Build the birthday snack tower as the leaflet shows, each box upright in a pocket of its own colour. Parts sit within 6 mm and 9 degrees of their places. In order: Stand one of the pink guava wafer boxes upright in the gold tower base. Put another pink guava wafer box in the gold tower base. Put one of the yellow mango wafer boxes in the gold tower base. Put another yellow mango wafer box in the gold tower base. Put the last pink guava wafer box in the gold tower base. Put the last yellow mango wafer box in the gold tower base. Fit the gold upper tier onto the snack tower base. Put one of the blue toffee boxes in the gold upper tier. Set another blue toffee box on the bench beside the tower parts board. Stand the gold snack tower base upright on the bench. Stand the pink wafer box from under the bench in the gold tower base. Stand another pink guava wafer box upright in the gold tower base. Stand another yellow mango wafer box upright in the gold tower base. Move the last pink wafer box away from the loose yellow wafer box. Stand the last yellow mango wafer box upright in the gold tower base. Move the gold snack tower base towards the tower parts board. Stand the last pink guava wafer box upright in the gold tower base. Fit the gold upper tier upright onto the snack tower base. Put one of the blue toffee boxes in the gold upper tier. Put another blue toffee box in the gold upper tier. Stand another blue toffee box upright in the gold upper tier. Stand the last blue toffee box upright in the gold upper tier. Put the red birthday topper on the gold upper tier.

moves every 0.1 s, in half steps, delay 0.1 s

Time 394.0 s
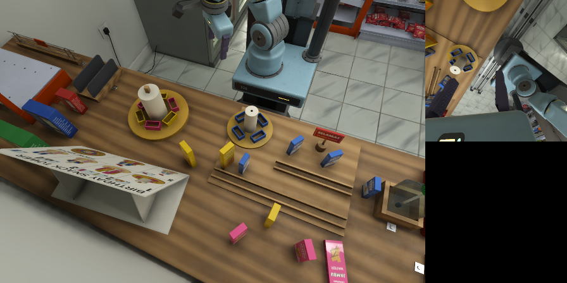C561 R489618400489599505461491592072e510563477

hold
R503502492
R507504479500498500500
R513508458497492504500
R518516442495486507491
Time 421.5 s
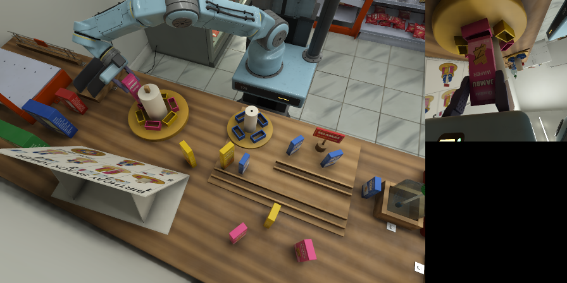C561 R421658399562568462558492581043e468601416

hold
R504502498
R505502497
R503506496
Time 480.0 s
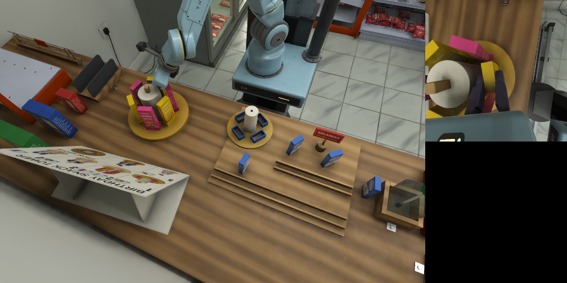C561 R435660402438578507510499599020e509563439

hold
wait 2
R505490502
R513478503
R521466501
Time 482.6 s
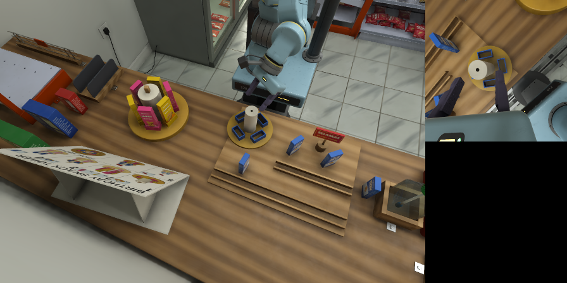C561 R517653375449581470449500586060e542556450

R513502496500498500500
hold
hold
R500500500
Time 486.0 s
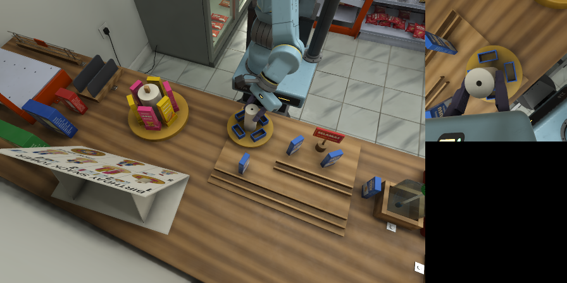C561 R514662368450581471449499586041e532559435

R468442503500508500500
R444442503498512501500
R425444506499518503500
R418448510499524503500
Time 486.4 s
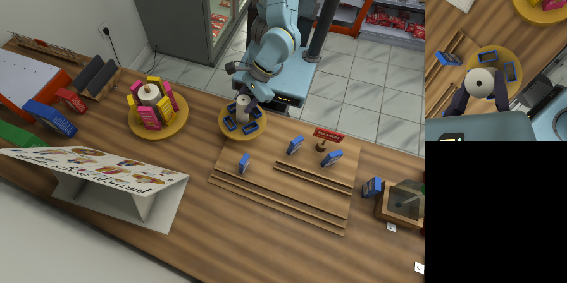C561 R505650369448581474455500589041e537557445

R414448511499526503500
R416448515497524504500
R417446517498524505500
R416448519498524505500
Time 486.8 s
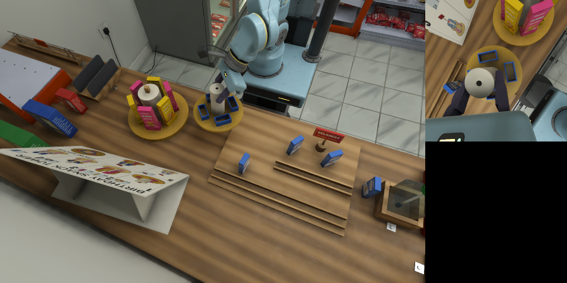C561 R486638371442580483473500596041e537557448

R413448523500524504500
R415450527500522504500
R416452528499522503500
R414454529499522503500
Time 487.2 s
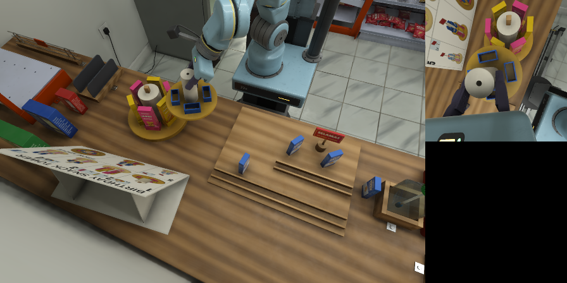C561 R467627377437578494490499599041e534557447

R411460533499520503500
R408470535499518503500
R410480534498518496500
R413492532500516491500
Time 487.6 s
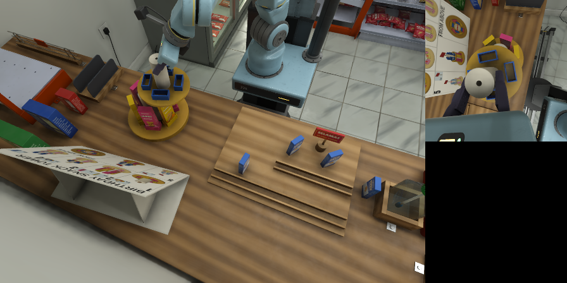C561 R448620384437577503505500600041e528557446

R424506527500510491500
R441516520499506494500e457510495
R468522512
R487524506
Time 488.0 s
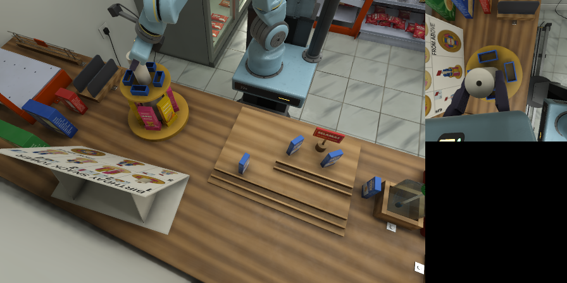C561 R433622389442581508512500599041e518560443

R500516500
R500510500
hold
hold
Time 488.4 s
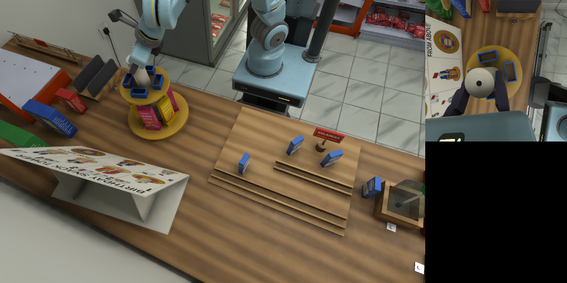C561 R432625390442581507512500599041e516560442

hold
R502502499
R502506499498498501500
R502508499
R502508499
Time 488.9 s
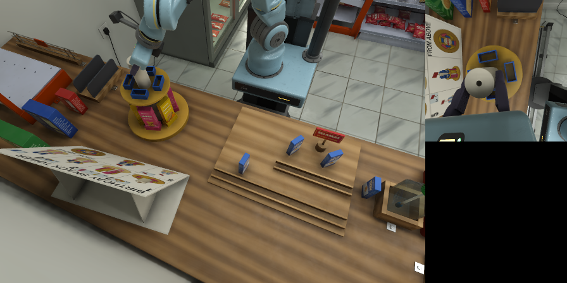C561 R432626389441581507511500599041e516560442

R500508500
R500508500
R500514500
R502520499
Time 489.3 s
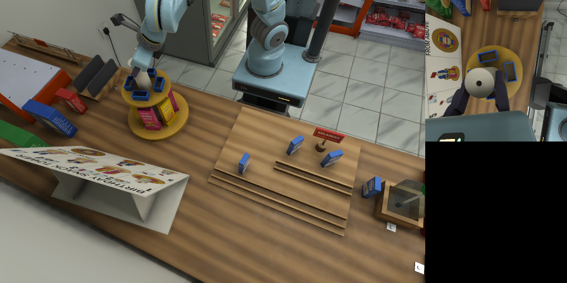C561 R432628389441581506511500599041e516560442

R502520499
R500516500
R500512500
R500508500
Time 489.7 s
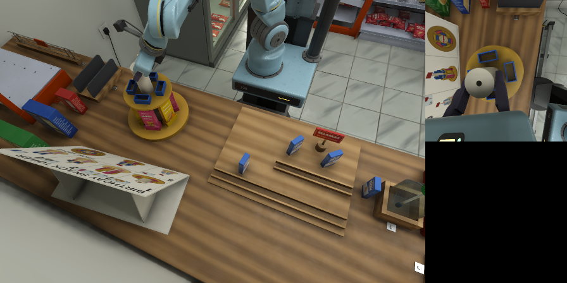C561 R432633389441581506511500599041e515561441

hold
R500502500
hold
hold
R500502500500500500510
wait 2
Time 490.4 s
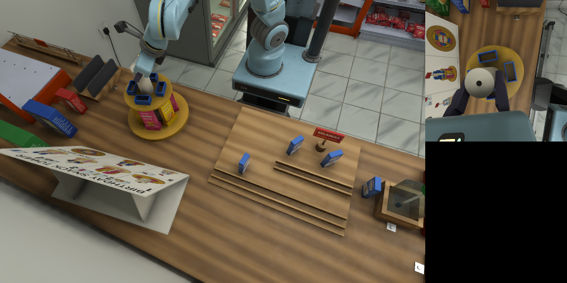C561 R432633389441581506511500599042e515561441

hold
hold
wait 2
R508486503
R515472504
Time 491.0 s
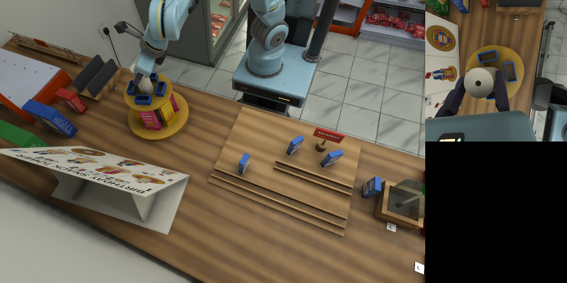C561 R432633389441581506511500599051e515561441

R523458502
R527454496
R531466482
R531488467501500502500
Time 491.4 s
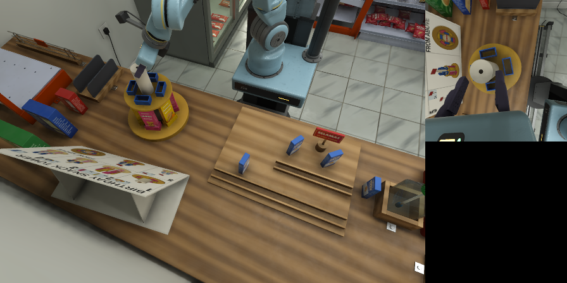C561 R437625389441581506511500599051e520559444

R532508444502500508500
R537518426501496515482
R535526422500488518500
R532526426501478520500
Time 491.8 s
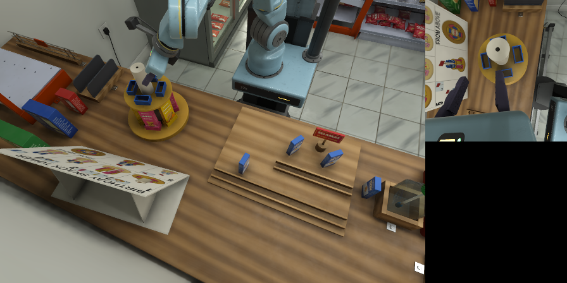C561 R444625378436577506510500600051e520560439

R528524435501470520500
R525522443499468516500
R522520449499466512500
R522520451498464510500
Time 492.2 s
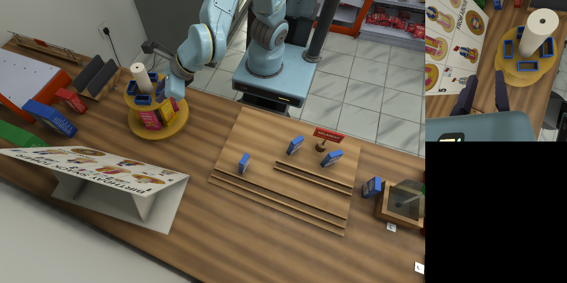C561 R451631363427568492490500600033e520561434

R522522451497464508500
R525522452499464507500e488504495
R527524451500462504500
R528524453498462501500
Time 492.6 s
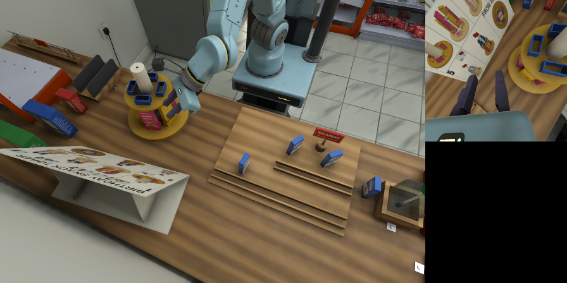C561 R456635352427563472464499593033e518562433

R531524454498464501500
R531526455500464500500
R532524457501462497500
R533522459499462498500
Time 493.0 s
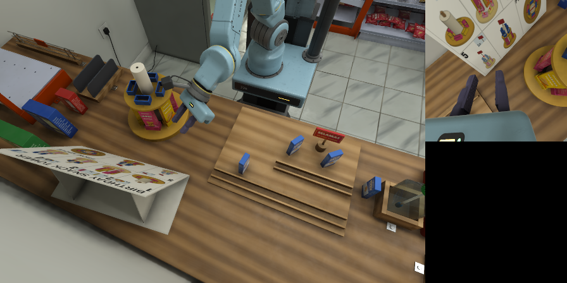C561 R463641342437562453440499580033e516563431

R535524463500464500500
R536524464502464499500
R539522467502462499500
R540520469501464497500
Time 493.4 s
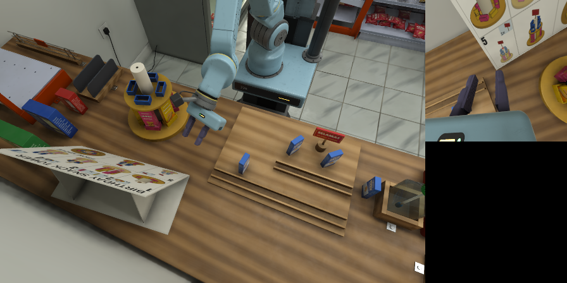C561 R470646334453563438420499560033e512565429

R544520471504462498500
R543520474504464498500
R545518478502464499500
R544516480502464499500
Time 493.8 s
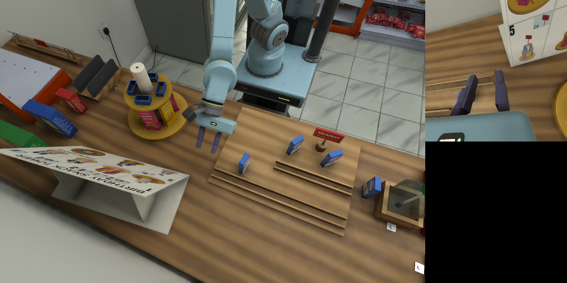C561 R480651328473565429406499535033e506567427

R546514484504462498500
R547514483504462498500
R547512486504464498500
R547512488504464500500
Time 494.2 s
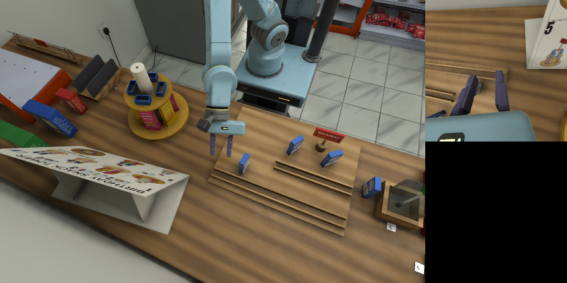C561 R490654324494567426400500508033e498571427

R549510491504462500500
R547510492504462500500
R547508495503464501500
R547508497503464501500
